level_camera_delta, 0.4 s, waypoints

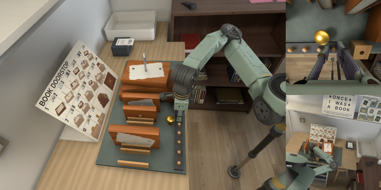R 97 665 437, -1 100 0, 16 0 99, 23. Base. Camera 1570, -8 76 65, 100 10 0

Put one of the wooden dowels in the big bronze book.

R500500500500500500477 B500500500
